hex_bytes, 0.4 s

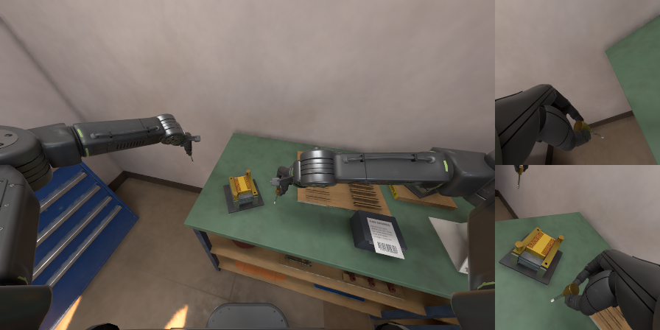R 101 428 305, -11 99 -10, -9 9 99, 6, tips 13 27 104, 13 53 105, 6 38 54, -8 36 48, -19 34 44. L -239 452 517, -2 100 2, 11 2 -99, 5, tips 13 -26 104, 13 -50 105, 6 -38 53, -8 -36 47, -19 -35 42. Base. Head 0 46. Camera 1463, 0 72 69, 100 0 0

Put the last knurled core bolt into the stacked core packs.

9FAA4F8CB7216D067DFFF8078377F280A7D37ED800800800800800800800800800BB1A3680B828802B9CFFF800800800800800800800800800800800800800800800800800800800800
